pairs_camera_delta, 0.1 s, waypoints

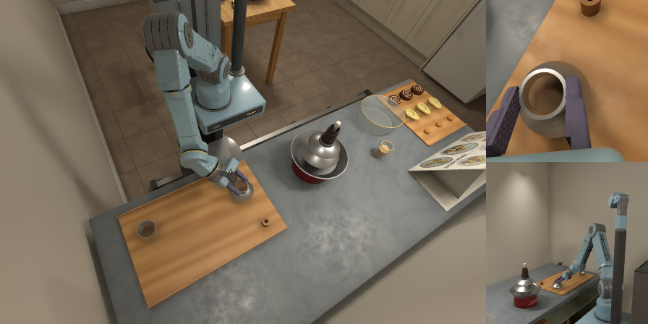R -17 98 838, 69 62 37, -43 76 -49, 45. Base. Camera 831, 8 -51 -86

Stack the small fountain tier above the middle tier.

position x=+25 y=-43 z=-54 rotation rx=+0.0 ry=-0.1 rz=-0.6 grip=-10 | base forward=+0 left=+0 turn_left=+0.0
